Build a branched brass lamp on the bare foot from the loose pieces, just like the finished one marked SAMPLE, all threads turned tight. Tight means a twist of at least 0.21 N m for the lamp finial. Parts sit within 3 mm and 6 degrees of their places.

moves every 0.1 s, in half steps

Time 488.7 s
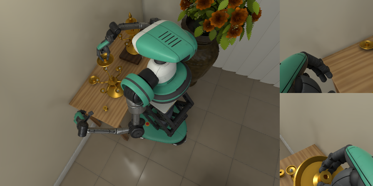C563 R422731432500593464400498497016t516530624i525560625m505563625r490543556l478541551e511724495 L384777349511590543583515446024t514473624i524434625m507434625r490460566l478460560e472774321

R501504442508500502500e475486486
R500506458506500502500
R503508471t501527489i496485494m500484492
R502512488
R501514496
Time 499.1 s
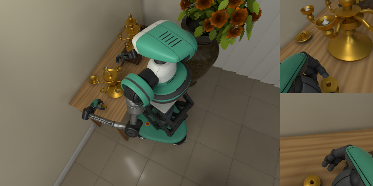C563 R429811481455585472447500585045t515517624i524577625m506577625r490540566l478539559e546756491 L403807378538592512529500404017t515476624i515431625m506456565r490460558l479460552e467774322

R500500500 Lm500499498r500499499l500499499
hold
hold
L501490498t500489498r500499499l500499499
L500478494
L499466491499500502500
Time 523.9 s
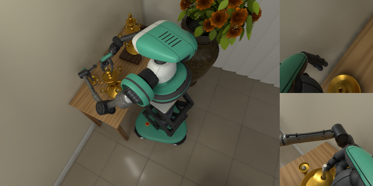C563 R421754425502585447400499496024t516518625i515571626m506545563r490543556l478542551e515734494 L367805449508599506560500420088t515507624i524403626m506404625r490460566l479461559e422757353

R500498500t500498500i500502500 Lt500490501i500510500m500512500
Rt500498500i500502500 Li500510500m500512500
R499494502t500495500i500507500m500500502r500499501l500499501 Lt500497498i500511500m500512500
R500488508t500490500i501512500m500499505r500499502 Lt500493499i500510500m500505500
R500478515t499493500i500510500m500500506r500498506l501498505 Lt500491500i500504500m500505500
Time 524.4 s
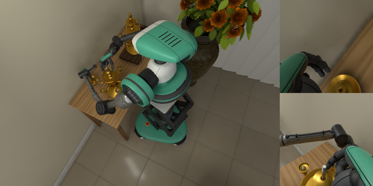C563 R421753425502585447400500496033t516513625i515578626m506544565r490542557l478541551e515733495 L367805448508599507560500420059t516494625i524420626m506421625r490460566l479461559e422757353

R501472517502500501500m500500506r500499504l501499504 Lt499489500i500505500m500504500
R503468518504504501500m500500506r500498507l501499506 Lt500499500i500502500m500502500
R511460520508512500500m500499505r500499505 Lt500496499i500506499m500504499r500500499l500500499
R519452527514520502500l500499504 Lt500498500i500501500m500501500r500500501l500500501
R531450543522528503500r500500502l500500502 Lt500497500i500502500m500501500l500500501
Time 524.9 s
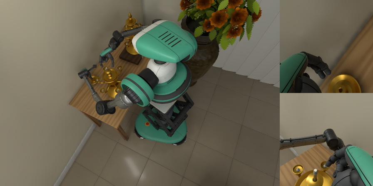C563 R423744431497588452400499504040t515509625i515584626m506544574r490540565l479539558e517728497 L367805448508599507560500420045t515485624i524426625m506425625r490460565l479461559e422757353

R542450559528536504500l500500501 Lt500493500i500503500m500503500r500500499l500500499
R555452572532542504500 Lt500499500i500500499m500499500r499500500l500500499
R564456576533544502500e544444526 Lt500499500i500499500m500499500l501500500
R567462569532544499500e541446523 Li500497500r500500501l500500501
R562470557530540499500 L500502500
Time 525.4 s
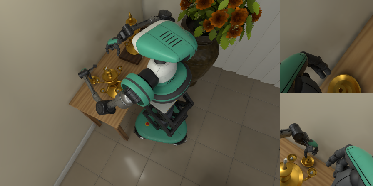C563 R436733448482596479407490536040t515509625i515584626m506543574r490540566l479539559e527716504 L367805449508599507560500420042t515482624i524425625m506425625r490460566l479461559e422757353

R552478543524532497500 L502516501
R538482533518524495500 L506530502
R521490519511514497500 L508546500
R508498507505506497500 L510552501500498500500
R502500501 L508548502
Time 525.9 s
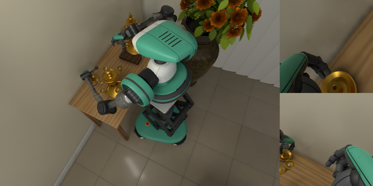C563 R444729456481598496415485551040t515509625i515584626m506543574r490540566l479539559e530711506 L369813449508599506560500420043t515482624i524424625m506424625r490460566l478461560e424759354

L506538502
L502520501
hold
hold
Lt500497500i500502500m500503500
Lt500494500i500504500m500505500
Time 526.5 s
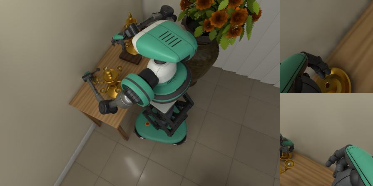C563 R444729456481598496415486551040t515509625i515584626m506543574r490540566l479539559e529710506 L369818449508599507561500420042t515482624i524424625m506425625r490460566l478461560e425760355

Li500504500
L500500500t500495500i500504500m500505500
Lt500496500i500504500m500505500
Lt500496500i500504500m500505500
Lt500496500i500504500m500505500
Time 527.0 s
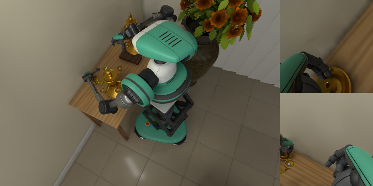C563 R444729456481598496415486551040t515509625i515584626m506543574r490540566l479539559e529711506 L369818449508599507561500420029t515475625i524430625m506432625r490460566l478461560e425760355

Lt500495500i500504500m500505500
Lt499500500i500504500m500505500
Li500504500m500505500
Lt500501499i500504500m500500499
Li500504500m500499499
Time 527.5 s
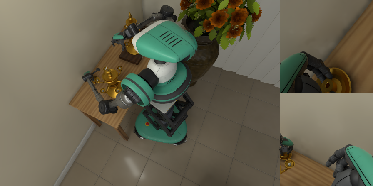C563 R444729456481598496415486551040t515509625i515584626m506543574r490540566l479539559e529711506 L369818449508599507561500420022t515475625i524438625m506437625r490460566l478461560e425760356

Li500504500
Li500505500
Lt500496500i500501500m500501500
Lt501489498i499504498m500504499r500500497l501499498
Lt501487497i499505497m500505498
L500492500t501487497i499507498m500506498r500500497l501500497
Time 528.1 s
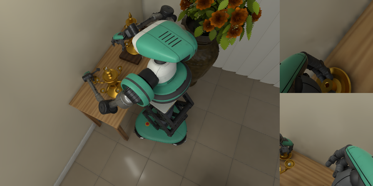C563 R444729456481598496415486551040t515509625i515584626m506543574r490540566l479539559e529711506 L370818449508599507561500420019t515472624i524440625m506438625r490460564l479460558e425761355

L500484500t501485497i499508498m500507498r500500497l501500497
L500476500t501483495i498510497m500508497r500500497
L500470500t502481494i498511496m499510496r500500497l500500498
L500464500t502478492i498512495m499511495r500500497l500500498
L500462500t503476491i498513495m499512494l500500498
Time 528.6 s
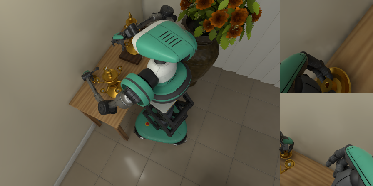C563 R444729456482598496415486551040t515509625i515584626m506543574r490540566l479539559e529711506 L369814449508599507561500421017t515471624i524440625m506438625r490460561l479460555e424760354

L500466500t503475491i497513495m500512494r500499497l500499498
L500472500l500499498
hold
L500490500r499499499l500499498
hold
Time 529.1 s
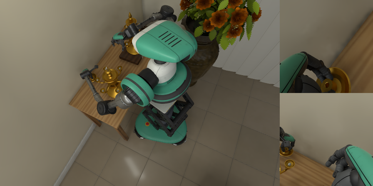C563 R444729456482598496415486551040t515509625i515584626m506543574r490540566l479539559e529711506 L369808449508599507561500421017t515471624i524440625m506438625r490459557l479459552e423759353

hold
Lr500499499
L502492501500502500500
L502484501
L502472501500504500500
L503462499500506500500
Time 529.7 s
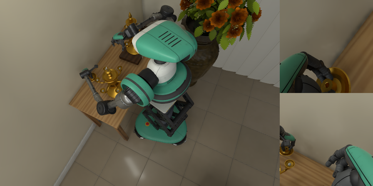C563 R444729456482598496415486551040t515509625i515584626m506543574r490540566l479539559e529711506 L370806449508599506559500420017t515471624i524440625m506438625r490458556l478459551e423758353

L505454497500508500500
L508446496500512500500
L512438495500514500500
L516432495500516500500
L521426492500520500500
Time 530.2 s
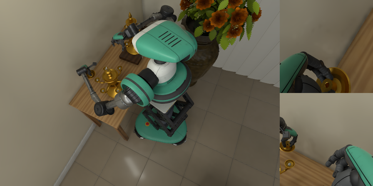C563 R444729456482598496415486551040t515509625i515584626m506543574r490540566l479539559e529711506 L372793448508599505551500414017t515471624i524440625m506438625r490458556l478459551e420755351

L526416489501524498500
L531408487501526498500
L538404485500530500500
L543402482500532500500
L546400481499536497500
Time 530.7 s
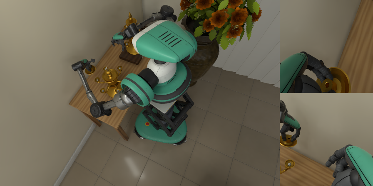C563 R444729456482598496415486551040t515509625i515584626m506543574r490540566l479539559e529711506 L380771445509600504529501404017t515471624i523440625m506438625r490458556l478459551e416749347

L550402480499536497500
L551402478501538498500
L553406477501540498500
L555406477501540498500
L555412479498538499500
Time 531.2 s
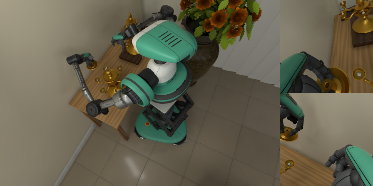C563 R444729456482598496415486551040t515509625i515584626m506543574r490540566l479539559e529711506 L393748439510599500497501400017t515471624i523440625m506438625r490458556l478459551e412742347

L552418481498538499500
L548430481499536497500
L543438482501532498500
L536450484501528498500
L531460487501524498500e491478508
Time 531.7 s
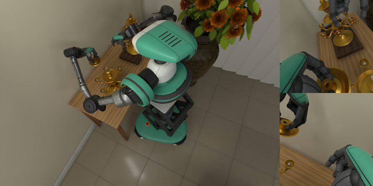C563 R444729456482598496415486551040t515509625i515584626m506543574r490540566l479539559e529711506 L404732434509600497468500405017t515471624i523440625m506438625r490458556l478459551e409736352

L526472491498520499500e490474497
L521482492500518500500e492478493
L514492494500516500500e497488497
L509502497501512498500e500500500
L504506499e500502500
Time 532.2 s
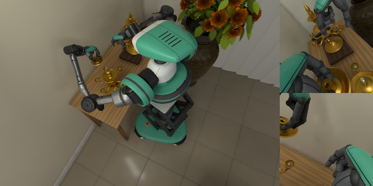C563 R444729456481598496415486551040t515509625i515584626m506543574r490540566l479539559e529710505 L409729432509600496454500411017t515471624i523440625m506438625r490458556l478459551e408732351

hold
L500498500500502500500i498512496r500499500
Lt504474490
hold
L505498497
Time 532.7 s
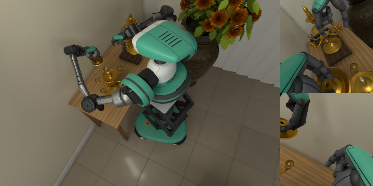C563 R444729456481598496415486551040t515509625i515584626m506543574r490540566l479539559e529711506 L409729432509599495453500412017t516471624i524440626m506438625r490457556l478459551e408733351

L524500484499500502500
L546502472501498504500
L559504466501498504500
L561504466501500504500
L548508473
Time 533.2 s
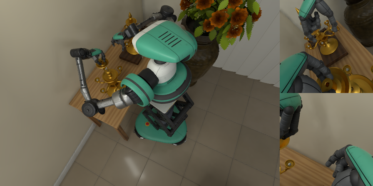C563 R444729456482598496415486551040t515509625i515584626m506543574r490540566l479539559e529711506 L419731426506600496454499411017t516470624i524439626m506438625r490457556l478459551e409735344

L531514482
L513516491
L505516497500500500500
L502514501t502475491m499513494
L503516499
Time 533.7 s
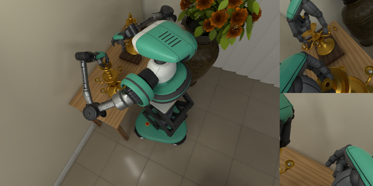C563 R444729456482598496415486551040t515509625i515584626m506543574r490540566l479539559e529711506 L423735424506600496453499411017t516470624i524440626m506438625r490457556l478459551e411737339

L501516498
L500514500
L500508500
hold
hold
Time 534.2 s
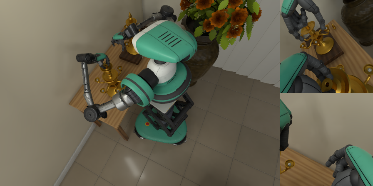C563 R444729456482598496415486551040t515509625i515584626m506543574r490540566l479539559e529711506 L423739424506600496453499411017t516470624i524440626m506438625r490457556l478459551e412738338

hold
hold
L500514500
L500532500
L500538500
L502528501t501475491
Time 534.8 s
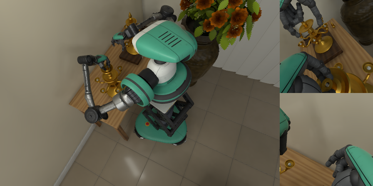C563 R444729456481598496415486551040t515509625i515584626m506543574r490540566l479539559e529711506 L423743424506600496454499411017t516470624i524440626m506438625r490457556l478459551e413740335

L502514501
L502504501
hold
hold
hold
L500502500t501487496i499506498m500506497
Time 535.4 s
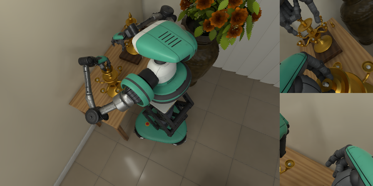C563 R444729456482598496415486551040t515509625i515584626m506543574r490540566l479539559e529711506 L423746424506600496453499411017t515471624i524440626m506438625r490457556l478459551e414741334

Lt500501500i500501500m500501500
Li500499500m500499500
L500500500t500501500i500498500m500498500
L500498500t500501500i500497500m500497500
L500496500t500502500i500497500m500497500
L500486500t500508500i500489500m500491501r500501502l500500502
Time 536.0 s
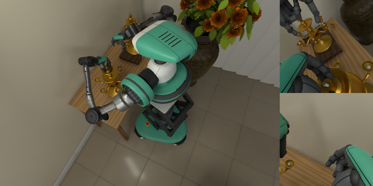C563 R444729456482598496415486551040t515509625i515584626m506543574r490540566l479539559e529711506 L423746424506600496453499412023t515474624i524437626m506435625r490457556l478459551e414741335

L500474500t500510500i500487500m500489501r500502506l500501503
L499466502t500507500r500501505l501502506
L499466502i500495500m501496500r500501503l500501504
L498466499501498498500r500500502
L494464494501496496500r500500502l500500502
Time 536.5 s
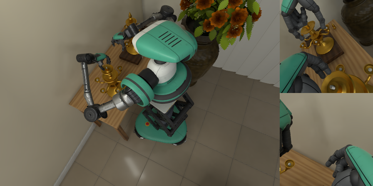C563 R444729456481598496415486551040t515509625i515584626m506543574r490540566l479539559e529711506 L423738424506600496454500411043t515483624i524424626m506425626r490459562l478460556e412738338

L485456481504492489500r500500502
L475452465505486483500r500500502
L457474443508480475500r500500502l500500502
R501500498 L440502425508476469500
L429522411509474463500r500501501
